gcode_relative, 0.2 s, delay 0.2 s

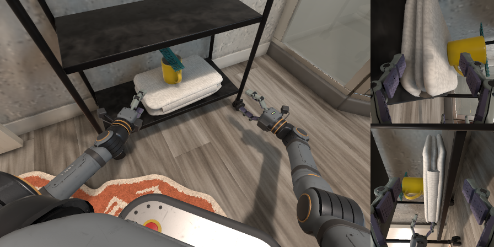R 691 -33 177, 54 84 0, 0 0 -100, 90. L 527 341 209, 97 9 -23, 25 -22 94, 80. Head 19 54. Camera 121 24 741, 55 19 -81, 33 -95 0

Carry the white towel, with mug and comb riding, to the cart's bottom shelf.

T2 G91 G1 X-28.3 Y-31.3 Z0.4 A-0.2 B1.0 C-2.5 S80.3
